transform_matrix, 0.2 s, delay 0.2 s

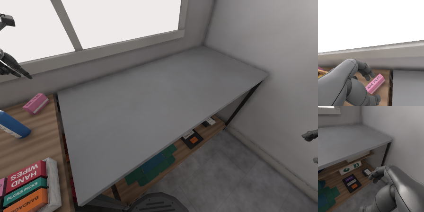R 247 -518 130, 24 42 -88, 87 -49 0, 65, tips 15 7 124, 24 87 125, 6 87 125, -10 40 66, -21 39 59. L 615 505 212, 19 -10 -98, -46 -89 0, 42, tips 15 -18 125, 24 -75 125, 6 -75 125, -10 -40 66, -21 -39 60. Base. Head -6 40. Camera 139 -6 491, 67 -7 -74, -10 -100 1
right matrix: 0.430 0.871 0.238 0.247 0.762 -0.491 0.421 -0.518 0.484 0.000 -0.875 0.130; gripper: 0.065; thumb: 0.015 0.007 0.124; index: 0.024 0.087 0.125; middle: 0.006 0.087 0.125; ring: -0.010 0.040 0.066; little: -0.021 0.039 0.059
left matrix: 0.868 -0.457 0.195 0.615 -0.445 -0.889 -0.105 0.505 0.221 0.004 -0.975 0.212; gripper: 0.042; thumb: 0.015 -0.018 0.125; index: 0.024 -0.075 0.125; middle: 0.006 -0.075 0.125; ring: -0.010 -0.040 0.066; little: -0.021 -0.039 0.060
base: 0.000 0.000 0.000
head: -0.097 0.699

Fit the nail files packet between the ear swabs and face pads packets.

right matrix: 0.431 0.871 0.236 0.247 0.761 -0.491 0.423 -0.520 0.485 -0.003 -0.875 0.129; gripper: 0.066; thumb: 0.015 0.006 0.124; index: 0.024 0.088 0.125; ring: -0.010 0.041 0.065
left matrix: 0.867 -0.458 0.194 0.616 -0.447 -0.889 -0.103 0.503 0.219 0.003 -0.976 0.214; ring: -0.010 -0.040 0.067
head: -0.094 0.699
